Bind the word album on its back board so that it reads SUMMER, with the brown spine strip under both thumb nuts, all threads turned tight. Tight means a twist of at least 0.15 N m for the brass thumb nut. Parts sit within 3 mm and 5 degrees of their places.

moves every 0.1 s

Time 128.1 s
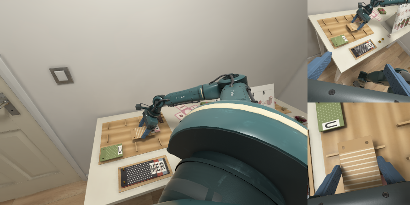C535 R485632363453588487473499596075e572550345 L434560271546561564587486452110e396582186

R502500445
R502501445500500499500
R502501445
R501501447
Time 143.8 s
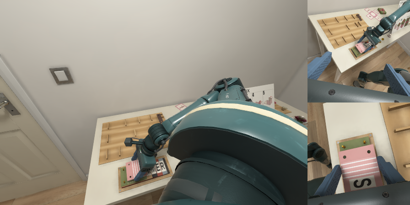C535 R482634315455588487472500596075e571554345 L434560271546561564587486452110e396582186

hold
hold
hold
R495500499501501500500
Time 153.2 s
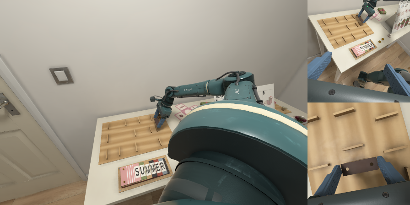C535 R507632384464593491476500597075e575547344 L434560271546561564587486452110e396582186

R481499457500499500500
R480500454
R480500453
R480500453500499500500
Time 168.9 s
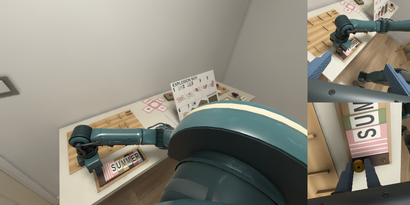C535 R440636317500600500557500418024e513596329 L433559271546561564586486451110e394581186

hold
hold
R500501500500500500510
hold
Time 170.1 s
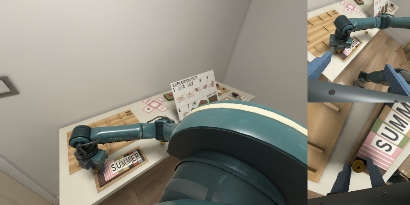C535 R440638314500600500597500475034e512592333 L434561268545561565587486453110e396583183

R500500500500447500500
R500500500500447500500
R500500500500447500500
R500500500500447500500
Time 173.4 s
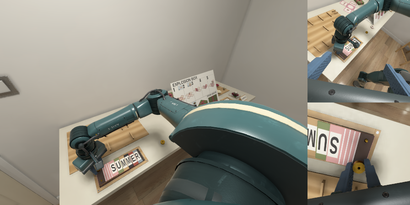C535 R440638314501600500447500415024e506567346 L434561268545561565587486453110e396583183

R500500500500553500500
R500500500500555500500
R500500500500554500500
R500500501500554500500
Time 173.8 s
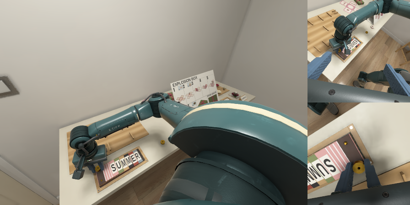C535 R440638314500600500403500478024e507571345 L434561268545561565587486453110e396583183

R500500500500555500500
R500500500500555500500
R500500500500555500500
R501499500500554499500
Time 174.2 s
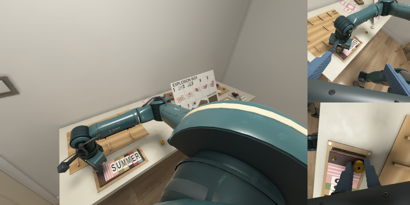C535 R439638314500600500416500555024e508575343 L434561268545561565587486453110e396583183

R501499500500555499500
R500500501500555500500
R500500501500555500500
R501500501500555500500
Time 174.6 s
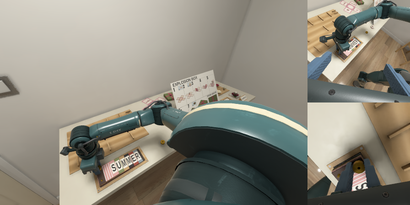C535 R439638314500600500482500598024e510579342 L434561268545561565587486453110e396583183

R501500500500554499500
R501500500500554499500
R500499501500555500500
R500499501500555500500
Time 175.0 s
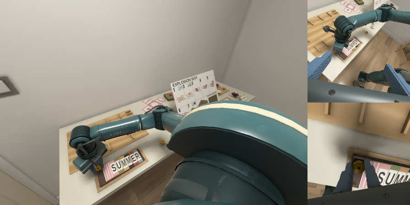C535 R440638314500600500558500581024e511583339 L434561268545561565587486453110e396583183

R500500500500555500500
R500500500500555499500
R500499500500554500500
R500499500500554500500
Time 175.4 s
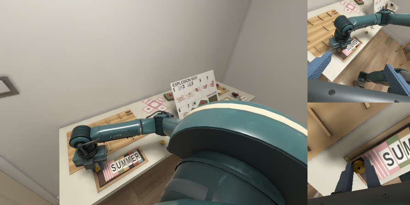C535 R440638314500600500599500514024e511588336 L434561268545561565587486453110e396583183

R500499500500555500500
R500500500500555500500e501516486
R500500500500554500500
R500500500499550500500
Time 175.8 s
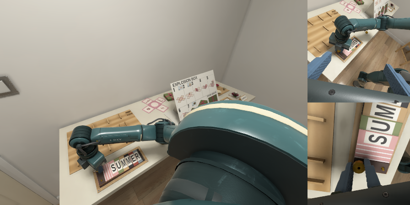C535 R440638314500600500584500446024e512595331 L434561268545561565587486453110e396583183

R500499500499532500500
R500499500500512500500
hold
hold
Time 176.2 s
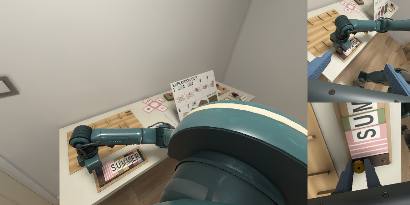C535 R440638314500600500558500419024e512597329 L434561268545561565587486453110e396583183

hold
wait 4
R499499500500500500510
hold
hold
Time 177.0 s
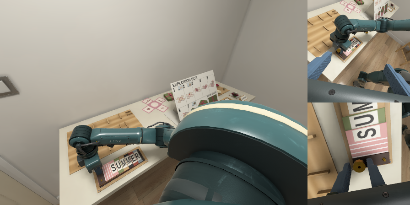C535 R439638314500600500558500419034e512597329 L434561268545561565587486453110e396583183

hold
R501500500500489500500
R500500500500468500500
R500500500500452500500
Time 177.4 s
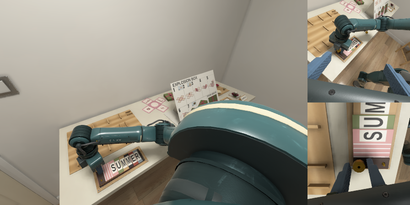C535 R439638314500600500580500440034e512595330 L434561268545561565587486453110e396583183

R500500500500447500500
R500500500500447500500
R500500500500447500500
R500500499500447500500
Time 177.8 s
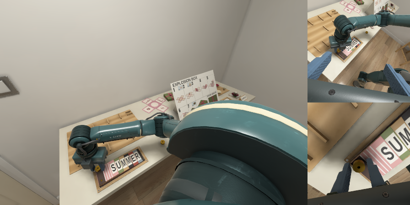C535 R439638314500600500599500514034e511589335 L434561268545561565587486453110e396583183

R500500500500447500500
R500500500500447500500
R500500500500447500500
R500500500500446500500
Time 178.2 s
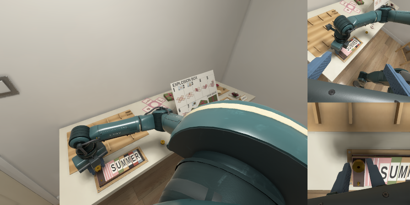C535 R439638314501600500560499580034e510584339 L434561268545561565587486453110e396583183

R500500500500447501500
R501500499499447500500
R500500499500447500500
R500500500500447500500
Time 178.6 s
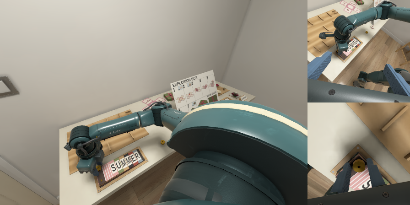C535 R439638314500600500486500599034e509579341 L434561268545561565587486453110e396583183

R500500500500447500500
R500500500499447500500
R500500500499447500500
R500500500500447500500
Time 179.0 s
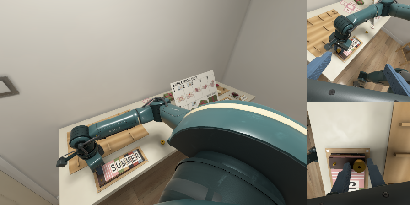C535 R440638314501600500420501560034e508575343 L434561268545561565587486453110e396583183

R500500500500447501500
R500500500500447500500
R500499500500447500500
R500500499500447500500
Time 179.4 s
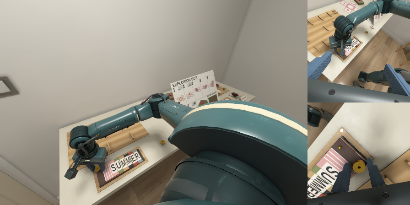C535 R439638315500600500401500487034e507571345 L434561268545561565587486453110e396583183

R500500499499447500500
R500500500499446500500
R500500500500446501500
R500500500500455500500
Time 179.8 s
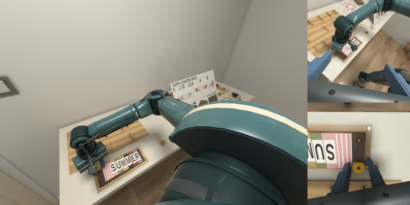C535 R440638314500600500439500421034e506568346 L434561268545561565587486453110e396583183

R500500500500468500500
R500500500500482500500
R500500500500493500500
hold
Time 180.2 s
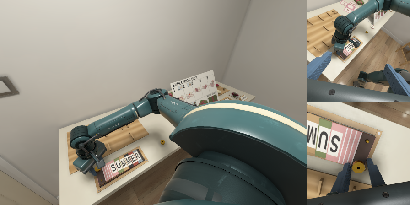C535 R439638314500600500459500409034e506566346 L434561268545561565587486453110e396583183

R500500500500500500500
R500500500500500500484
hold
hold
hold
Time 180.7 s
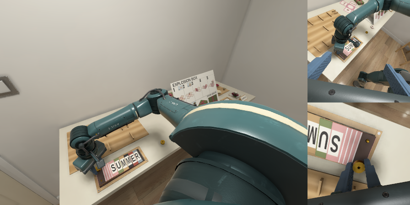C535 R440638314500600500459500409024e506566346 L434561268545561565587486453110e396583183

hold
hold
R500500500500512500490
R500500500500534500500
R500500500500549500500
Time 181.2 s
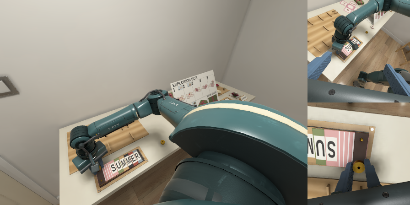C535 R439638314500600500432500427024e506567346 L434561268545561565587486453110e396583183

R500500500500554500500
R500500500500554500500
R500500500500554499500
R500500500500555499500
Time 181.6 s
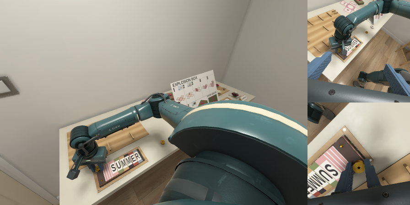C535 R439638314500600500400500498024e507571345 L434561268545561565587486453110e396583183

R500500500500555500500
R500500500500554500500
R501500500500555499500
R500500500500555499500
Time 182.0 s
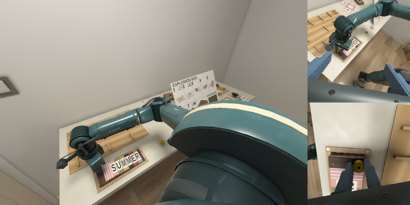C535 R439638314500600500429500571024e508575343 L434561268545561565587486453110e396583183

R500500501500555500500
R500500501500554500500
R501500500500555500500
R501500500500555500500
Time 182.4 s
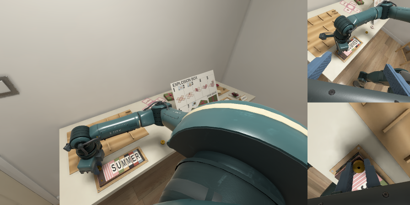C535 R439638314500600500492500600024e509579342 L434561268545561565587486453110e396583183

R500499500500555500500
R500499501500554500500
R500499500500554500500
R500500500500555499500
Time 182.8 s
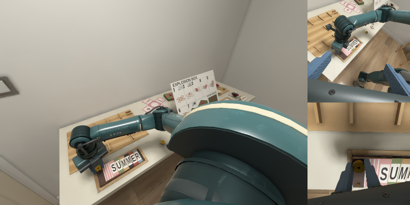C535 R440638314500600500573500568024e511584339 L434561268545561565587486453110e396583183

R500500500499555500500
R500499500500554500500
R500499500500554500500e502516489
R500500500500554500500
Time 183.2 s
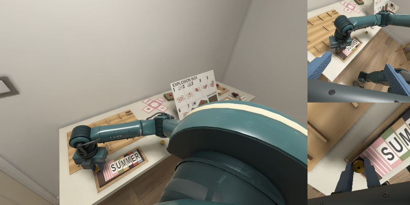C535 R439638314500600500600500505024e511589335 L434561268545561565587486453110e396583183

R500500500500555499500
R500500500500555500500
R500500500500555500500
R500499500500543500500
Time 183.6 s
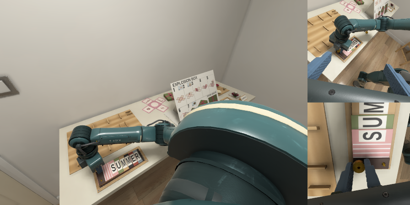C535 R440638314500600500566500425024e512595330 L434561268545561565587486453110e396583183

R500499501500521500500
hold
R500499501500501500500
hold
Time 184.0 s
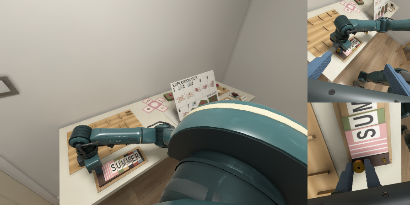C535 R440638314500600500558500418024e512597329 L434561268545561565587486453110e396583183

hold
R500500501500499500510
hold
R500500500
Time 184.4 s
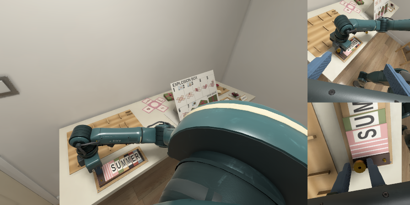C535 R440638315500600500558500419034e512597329 L434561268545561565587486453110e396583183

hold
R500500499500488500500
R500500499500468500500
R500500500500453500500
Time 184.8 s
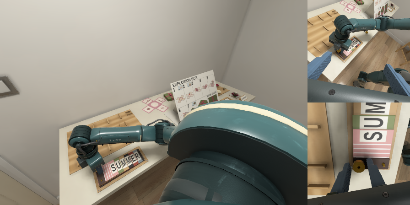C535 R440638314501600500580500440034e512595331 L434561268545561565587486453110e396583183

R500500500500448500500
R500500500500447500500
R500500500500447500500
R500500499500446501500
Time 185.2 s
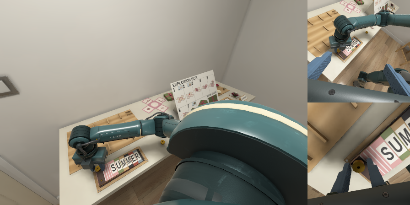C535 R439638314501600500599499514034e511589335 L434561268545561565587486453110e396583183

R500500500500447501500
R500500500500447500500
R500500499500447500500
R500500500500447500500
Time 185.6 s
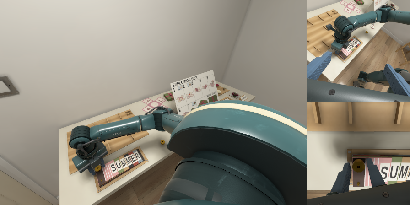C535 R440638314500600500560500580034e510584339 L434561268545561565587486453110e396583183

R500499500500447500500
R500500500500447500500
R500500500500447500500
R500500500499447500500
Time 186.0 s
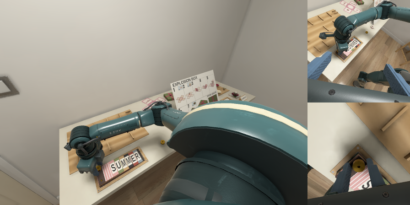C535 R440638314500600500486500599034e509579342 L434561268545561565587486453110e396583183

R500500500500447500500
R500500500500447500500
R500500500500447500500
R500500500499447500500
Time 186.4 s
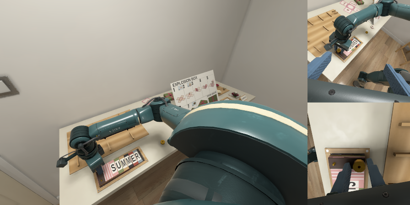C535 R440638315500600500420500560034e508575343 L434561268545561565587486453110e396583183

R500500500500447500500
R500500499500447500500
R500500499500447500500
R500500500500447500500
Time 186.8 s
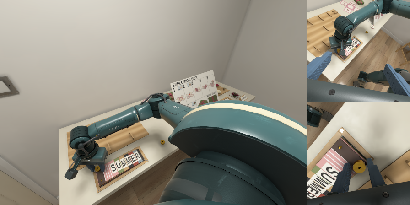C535 R439638314500600500401500486034e507571345 L434561268545561565587486453110e396583183

R500500500499447500500
R500500500499447500500
R500500500500447500500
R500500500500454500500
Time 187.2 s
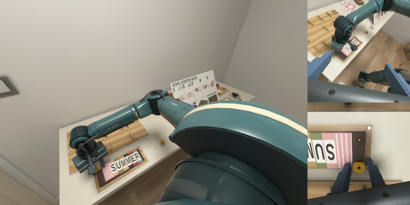C535 R440638315501600500439500421034e506568345 L434561268545561565587486453110e396583183

R500500499500468500500
R500500500500482500500
hold
R500500500500498500500
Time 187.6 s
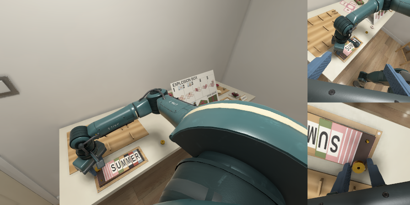C535 R440638314501600500459500409034e506566346 L434561268545561565587486453110e396583183

hold
R500500500500500500484
hold
hold
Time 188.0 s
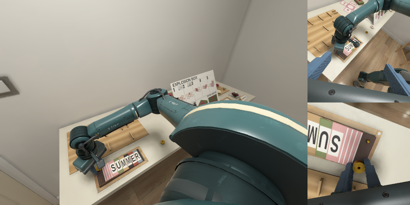C535 R440638314501600500459500409024e506566346 L434561268545561565587486453110e396583183

hold
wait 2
R500500500500512500490
R500500500500534500500
R500500500500549500500
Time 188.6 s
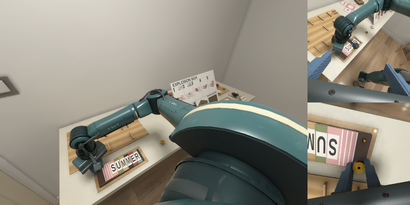C535 R440638314501600500440500420024e506567346 L434561268545561565587486453110e396583183

R500500500500554500500
R500500501500554500500
R500499501500555500500
R500499500500555500500
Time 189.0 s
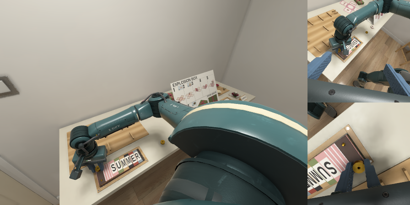C535 R440638314500600500401500488024e507571345 L434561268545561565587486453110e396583183

R500500500500555500500
R500500500500554499500
R500500501500554499500
R500499500500555500500
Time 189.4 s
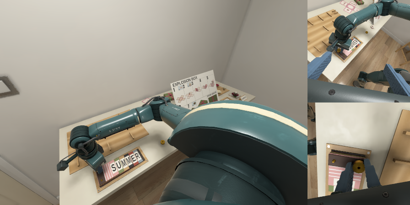C535 R439638314500600500416500555024e508575343 L434561268545561565587486453110e396583183

R501499500500555500500
R501499500500555499500
R501500501500554499500
R500500501500554499500
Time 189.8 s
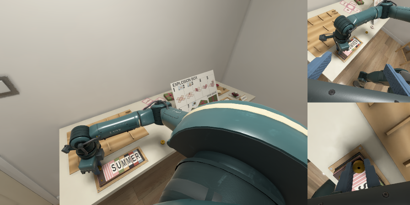C535 R439638314500600500491500600024e509579342 L434561268545561565587486453110e396583183

R500500500500555500500
R500500500500555500500
R500500500500555500500
R500499500500554500500
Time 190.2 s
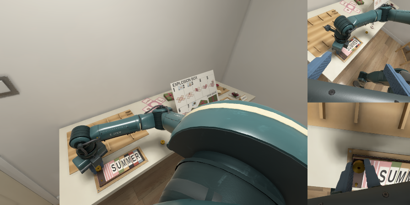C535 R439638314500600500566500575024e510583339 L434561268545561565587486453110e396583183

R500499500500554500500
R500499500500555500500
R500500500500555499500
R500500500500555499500e501515488
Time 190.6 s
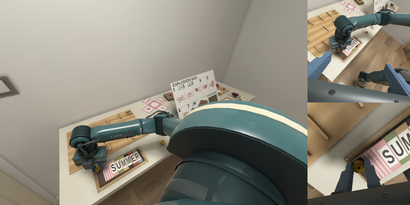C535 R439638314500600500600500504024e511588336 L434561268545561565587486453110e396583183

R500499500500554500500
R500499500500554500500
R500499500500554500500
R500500500500543500500
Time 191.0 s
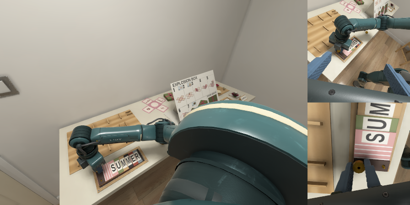C535 R439638314500600500579500439024e512595331 L434561268545561565587486453110e396583183

R500500500500521500500
R500500501500506500500
hold
hold
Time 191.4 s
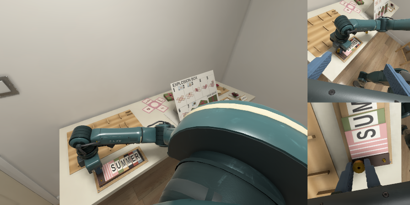C535 R440638314500600500558500418024e512596329 L434561268545561565587486453110e396583183

R500500501500500500510
hold
hold
hold
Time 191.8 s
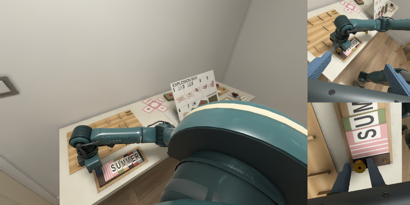C535 R440638315500600500558500418034e512596329 L434561268545561565587486453110e396583183

R500500499500487500500
R500500499500466500500
R500500500500451500500
R500500500500446500500
